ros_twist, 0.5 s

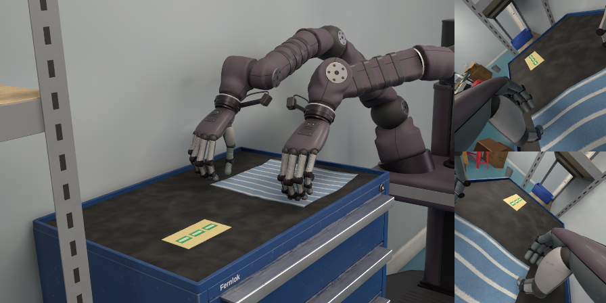R 784 -288 900, 0 0 -100, 100 2 0, 37, tips 15 16 140, 21 68 140, 4 68 141, -12 68 136, -27 71 121. L 787 -65 900, 0 0 -100, -100 -2 0, 37, tips 15 -16 140, 21 -68 141, 4 -67 140, -12 -68 136, -27 -71 121. Camera 1744 557 1301, -73 -63 -26, -64 77 -4

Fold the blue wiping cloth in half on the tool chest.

right_twist: {linear: {x: 0.000, y: 0.001, z: -0.022}, angular: {x: 0.00, y: 0.00, z: 0.00}}
right_gripper: {position: 0.037}
right_thumb: {thumb_x: 0.000, thumb_y: 0.000, thumb_z: 0.000}
right_index: {index_x: 0.000, index_y: 0.000, index_z: 0.000}
right_middle: {middle_x: 0.000, middle_y: 0.000, middle_z: 0.000}
right_ring: {ring_x: 0.000, ring_y: 0.000, ring_z: 0.000}
right_little: {little_x: 0.000, little_y: 0.000, little_z: 0.000}
left_twist: {linear: {x: -0.001, y: 0.001, z: -0.023}, angular: {x: 0.00, y: 0.00, z: 0.00}}
left_gripper: {position: 0.037}
left_thumb: {thumb_x: 0.000, thumb_y: 0.000, thumb_z: 0.000}
left_index: {index_x: 0.000, index_y: 0.000, index_z: 0.000}
left_middle: {middle_x: 0.000, middle_y: 0.000, middle_z: 0.000}
left_ring: {ring_x: 0.000, ring_y: 0.000, ring_z: 0.000}
left_little: {little_x: 0.000, little_y: 0.000, little_z: 0.000}
